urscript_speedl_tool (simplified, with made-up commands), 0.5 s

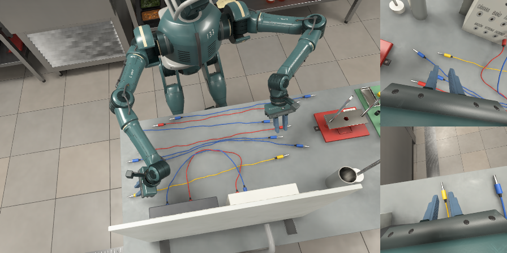R -291 1063 254, -57 81 -13, -23 0 97, 24. L 309 1004 488, 16 82 -54, -96 0 -28, 24. Base. Camera 1125, -6 89 45, 100 7 0

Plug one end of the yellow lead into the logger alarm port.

right: speedl(in_tool([-0.030, -0.002, 0.079, 0.00, -0.01, -0.02]), a=5)
right: rq_move(198)
left: speedl(in_tool([0.000, 0.000, 0.000, 0.00, 0.00, 0.00]), a=5)
left: rq_move(198)
set_base([0.000, 0.000, 0.000])
